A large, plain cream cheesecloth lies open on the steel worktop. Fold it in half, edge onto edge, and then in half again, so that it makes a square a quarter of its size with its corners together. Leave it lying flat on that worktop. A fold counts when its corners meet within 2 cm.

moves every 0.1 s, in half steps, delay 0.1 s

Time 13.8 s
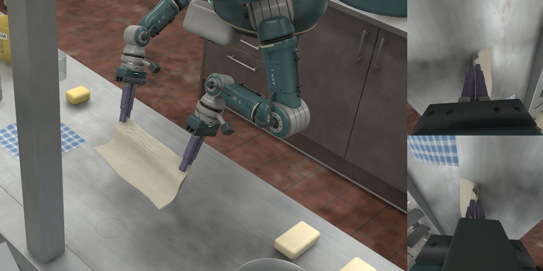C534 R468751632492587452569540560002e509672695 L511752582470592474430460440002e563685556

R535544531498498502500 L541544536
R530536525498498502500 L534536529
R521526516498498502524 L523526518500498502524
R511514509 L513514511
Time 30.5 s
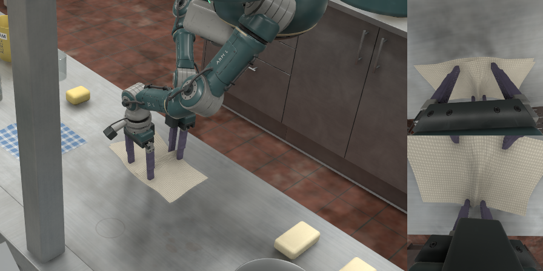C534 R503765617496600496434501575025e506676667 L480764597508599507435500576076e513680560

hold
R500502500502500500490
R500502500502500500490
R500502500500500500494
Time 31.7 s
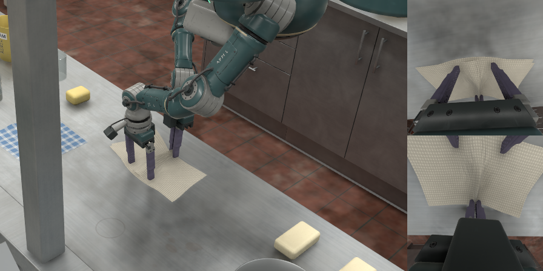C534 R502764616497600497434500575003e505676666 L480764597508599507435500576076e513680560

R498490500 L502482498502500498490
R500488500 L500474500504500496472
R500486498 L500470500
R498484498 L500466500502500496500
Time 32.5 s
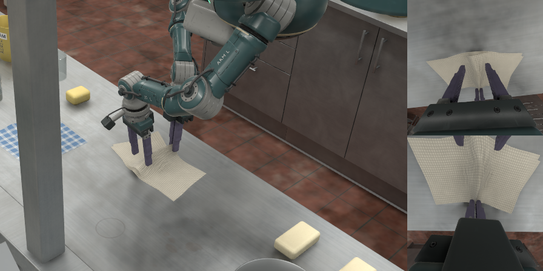C534 R501758616496600497434500575003e503674668 L481753597513599511435500576048e512678554

hold
hold
hold
R500494500497500506500 L502514500502496498500
R500488500493498509500 L504528500504494496500
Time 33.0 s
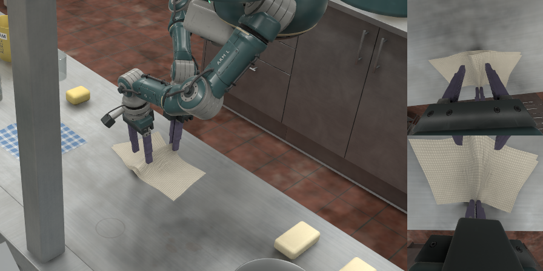C534 R501758615496600496434500575003e503674668 L481753597513599511435500576048e512678554

R500490500493498507500 L506534501504494496500
R500494500496498504500 L504532500502496496500
L502528500
L500520500500500500491
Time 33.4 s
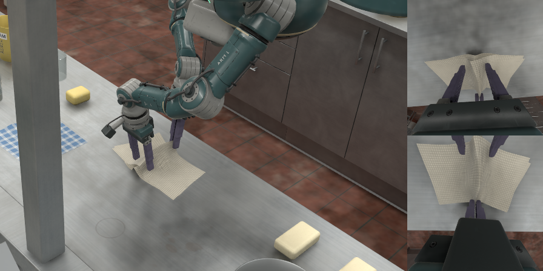C534 R501756615491599492433500574003e502673671 L482760597516598514432500573048e513679557

L498512498
R500500500 L498504500500500502482
hold
L502500500500500500490
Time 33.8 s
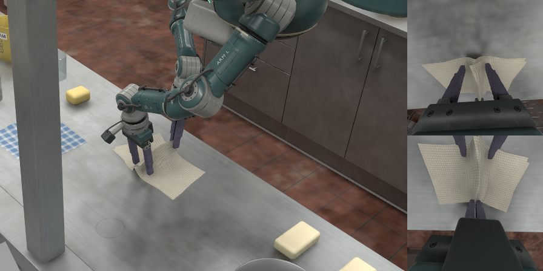C534 R501756615491599492433500574003e502673671 L482762597515598514432500573046e513679558

L502500502500498500490
L502500502500500500490
L500500500500500500490
L498500500500500500490
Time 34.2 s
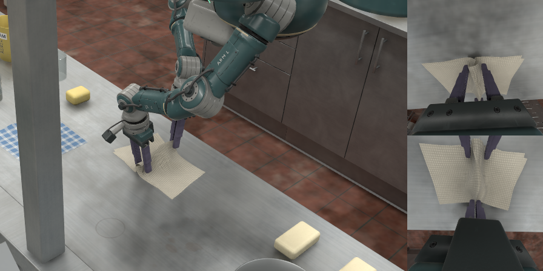C534 R501756615491599492433500574003e502673671 L482762597515598514432500573034e513680558

L498500498500500500490
L498500500500500500490
L498500500500500500490
L500500502500500500490
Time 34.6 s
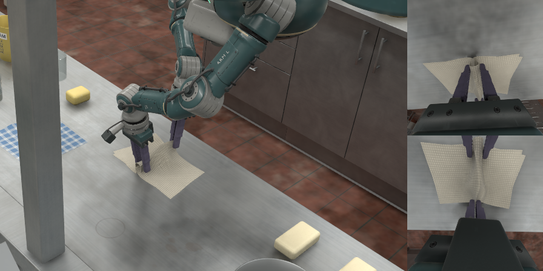C534 R501756615491599492433500574003e502673671 L482762597515598514431500573018e513679558

L502500500500500500493
L502502500500500500494
L500502500500500500495
hold
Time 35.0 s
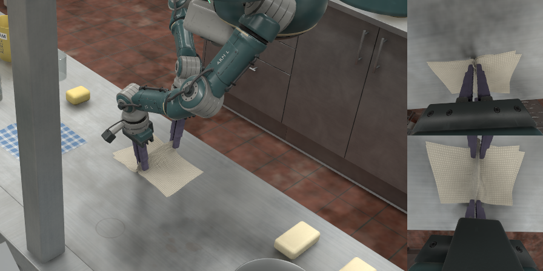C534 R501756615491599492433500574003e502673671 L482761597515598514432500573004e513679558

hold
hold
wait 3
L500506500500500500510
L498508502500500500524
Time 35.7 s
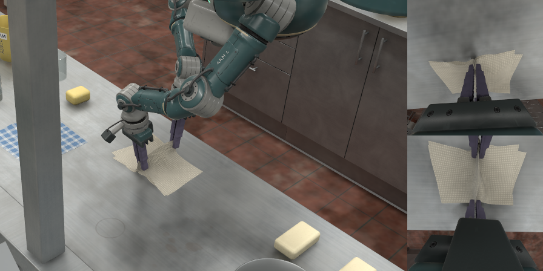C534 R501756615491599492433500574003e502673671 L482762597515598514432500573013e513680558

L498508504
L498506502500500500520
L498504502
L498504504500500500519
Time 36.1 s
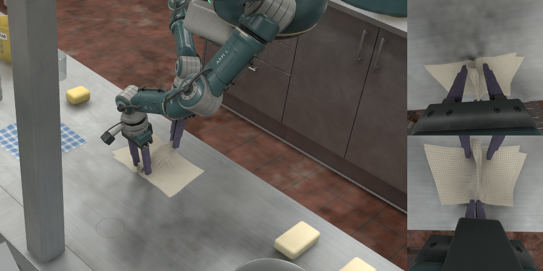C534 R501756615491599492433500574003e502673671 L481763597515598514432500573042e512680560

L498502504
L498502502
hold
hold
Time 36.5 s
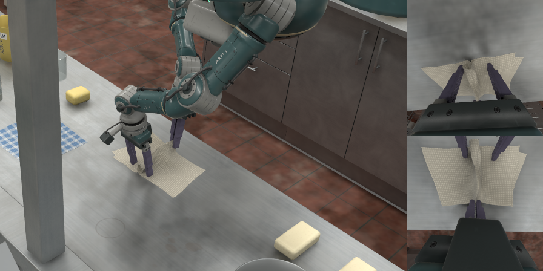C534 R501756615491599492433500574003e502673671 L481764598515598514432500573056e512679561

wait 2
L500500500
L498488498500500502500
L498468496498500504500
L490454497497500508460
L475448508497500516460
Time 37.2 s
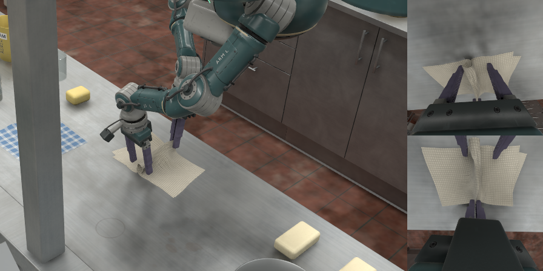C534 R501756615491599492433500574003e502673671 L480759597513598513432499573056e512679557

L454460522498500524460
L434482541499500530500
L425506550499500530500
L429522550500500528460
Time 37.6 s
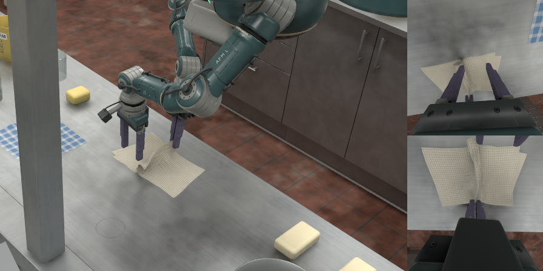C534 R501756615491599492433500574003e502673671 L469753603495599512433488573043e510678561

L447536538500500522500
L468544523501500514500
L487542511
L496534504
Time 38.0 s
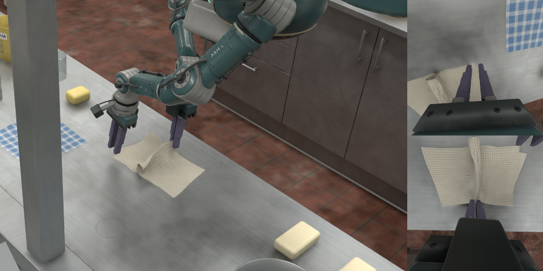C534 R501756615491599492433500574003e502673671 L460760610483598512435479573007e508678572

L496522506
L491510511
L489506515500502500500
L489504517502502502500
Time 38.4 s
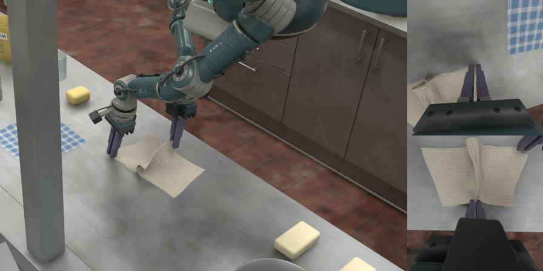C534 R501756615491599492433500574003e502673671 L458764612482598512435479573005e507676578

L489504517
L489506517
L493504513502502500500
hold
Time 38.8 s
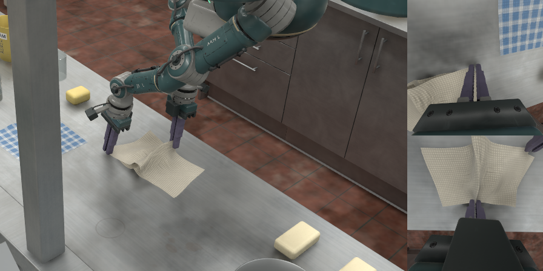C534 R501756615491599492433500574003e502673671 L455764616482597513436478574005e505672586

L502504500500500500500
hold
hold
hold
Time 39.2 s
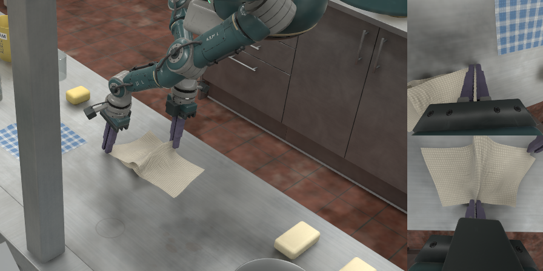C534 R501756615491599492433500574003e502673671 L455764616482597514436478574005e504672587

hold
L504488496500500500539
L508470495500500498500
L517456487499498494500
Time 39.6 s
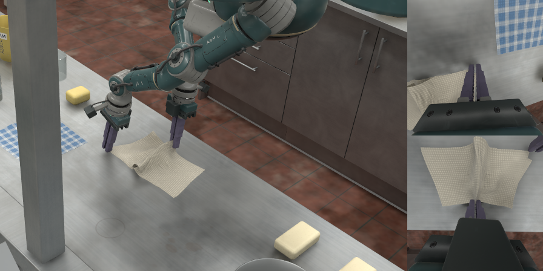C534 R501756615492599492433500574003e502673671 L455761616482598513436478574005e505675580

L530448478497496490500
L551454462495494486500
L573468448496492482500
L583484441498492478500
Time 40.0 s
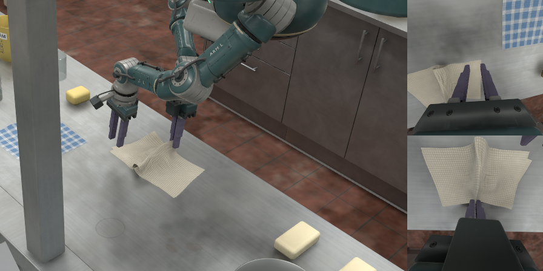C534 R501756615491599492433500574003e502673671 L465751609491599510432486572034e509678564

L588492437498492476500
L575510446498492480500
L558534459497492484500
L536552475499496488500
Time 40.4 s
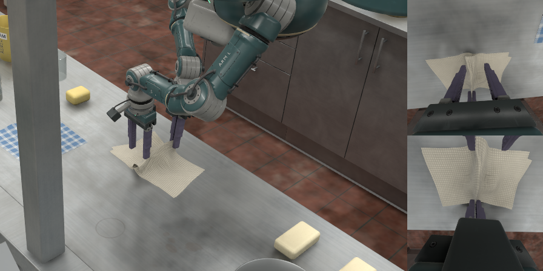C534 R501756615492599492433500574003e502673671 L481753597504600509426497568044e516680553

L515556489
L504548496
L500534500500500502509
R500502500 L500520500
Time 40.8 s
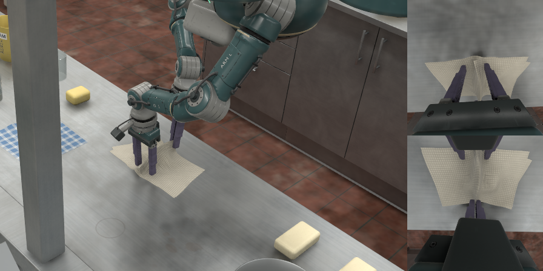C534 R501756615491599492433500574003e502673671 L483764596506599509426499567044e517681556

R500504500502500498500 L498508504500502500518
R500506500 L498504504500504500500
R502508500502500496500 L497504506500506500515
R502510502502500496500 L497504508500508500500
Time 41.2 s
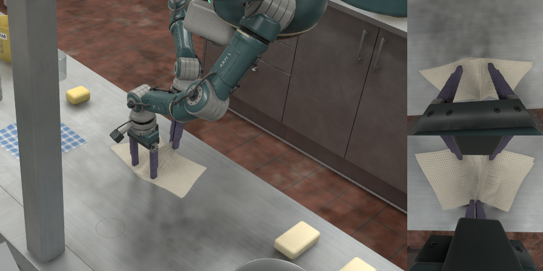C534 R501757616493600494433500574003e503674670 L482764597506599508428499569070e516681558

R502510500502500496500 L497504508500508500510
R502510502504500496500 L495504510500506500500
R502508500 L497504508500506500500
R502506502502500496500 L495504510502506502500
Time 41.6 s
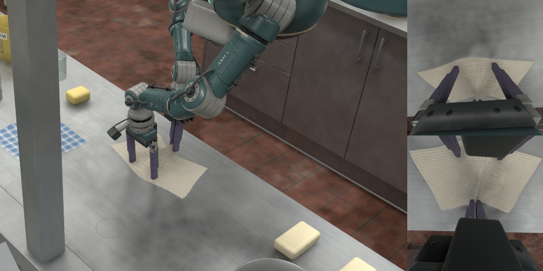C534 R501759616495600496433500575003e503674668 L481764598507599507431500573080e514681560

R502504502504500496500 L497504508502504500500
L497504506502504500500
R500500500
hold
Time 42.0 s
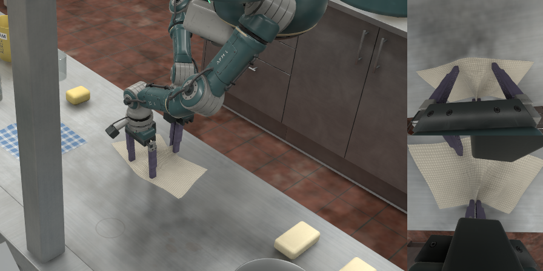C534 R502759616497600498433500575003e503674667 L481764599508599507433500575080e513681561

hold
L502494502500500500500
L504484500500500500490
L507482493500498500482
L509490487
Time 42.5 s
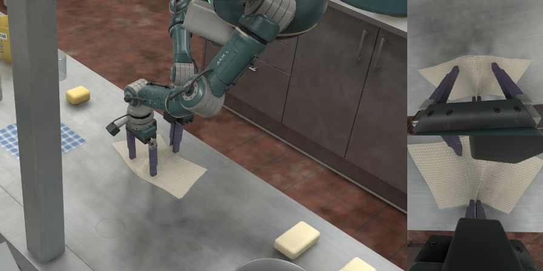C534 R502759616497600498433500574003e503674667 L482762599508599507433500574080e514681559

L507496491
L502498496
hold
hold
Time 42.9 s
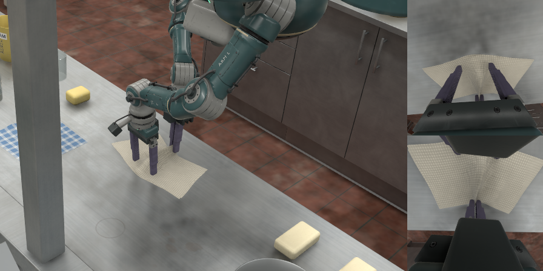C534 R502759616497600498433500574003e503674667 L483761598508599507433500574062e515681557

hold
hold
L498508500
L498516500
L498518500
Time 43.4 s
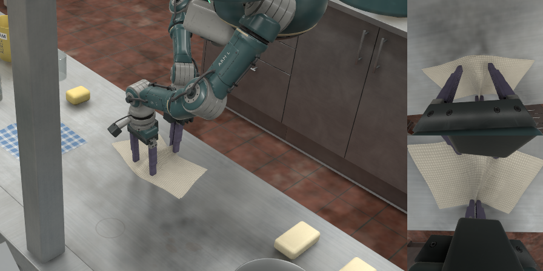C534 R502759616497600498433500574003e503674667 L482763598508599507433500574062e515681559

L500514500500500500494
L500508500
L502506502500500500490
L502506500500500500490
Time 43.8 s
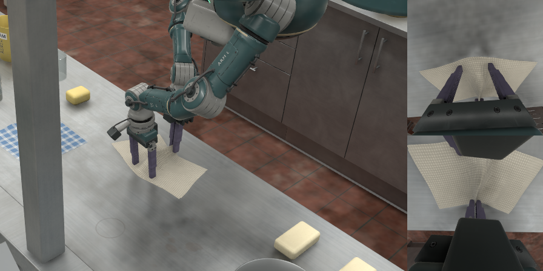C534 R502759616497600498433500574003e503674667 L482764598508599507433500574061e514681560

L500504500500500500490
L500504498500500500490
L500504498500500500490
L500504498500500500490
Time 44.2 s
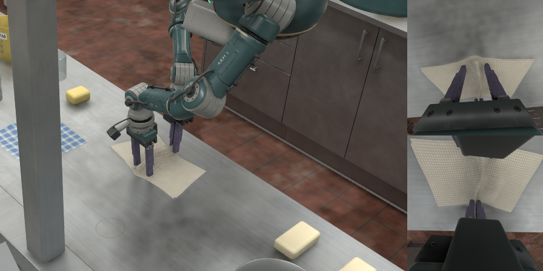C534 R502759616497600498433500574003e503674667 L482764598508599507433500574042e514681560

L500504496500500500490
L500504496500500500493
L500504496500500500490
L500504498
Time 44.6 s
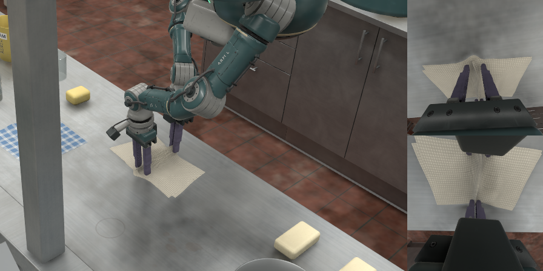C534 R502759616497600498433500574003e503674667 L481764597508599507433500574023e514681559

L498504498500500500497
hold
hold
hold
R500502500 L500504500498500500512
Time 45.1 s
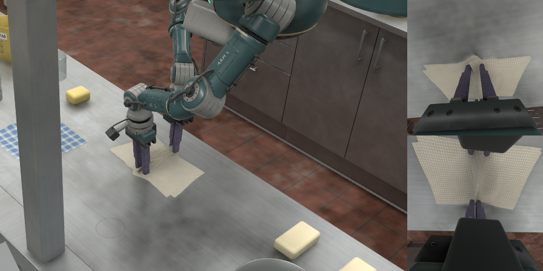C534 R502759616497600498433500574003e503674667 L481764597508599508433500574020e514681559

R500506500 L500504500498500500524
R502508500 L502504502
R502510500 L502504502500498500536
R500508500 L502504500
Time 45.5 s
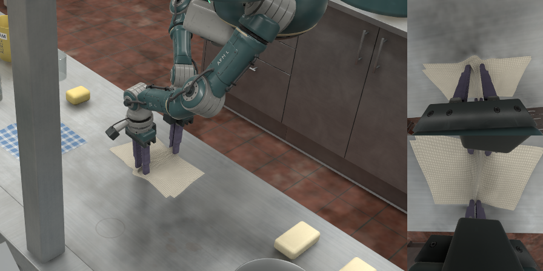C534 R502761616497600498433500575003e504675666 L481764598508599507433500574031e514681560

R500506500 L504504498500500500537
R500504500 L504504496
R500504500 L504504496
L506504497
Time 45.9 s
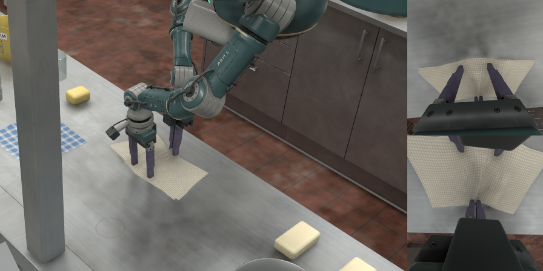C534 R501762616497600498433500574003e504675666 L481764597508599507433500574066e514681560

L506500497
R500498500 L504488496
R500494500498500500500 L502472498502500498500
R498486500496500504500 L498466500
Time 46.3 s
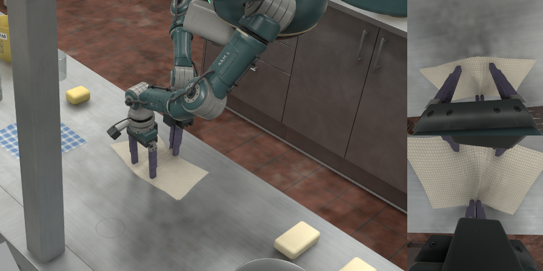C534 R502762616497600497433500574003e504675666 L482761597508599507433500574068e515680557

R498480500496500506500 L498470500502500498475
R500478500496500506500 L498472500
R500480498496500506500 L498474500502500496500
R498482500496500506500 L500476500
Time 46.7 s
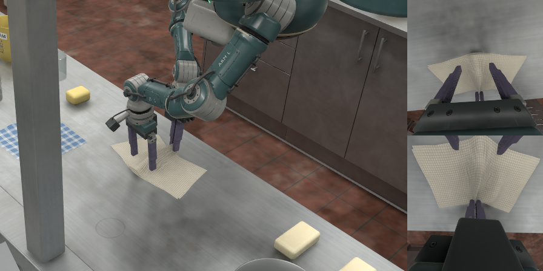C534 R501757616493600494433500574003e503674669 L482755597509599509433500574064e514679554

R498484500496500504500 L498480500
hold
L500496500
R500500498
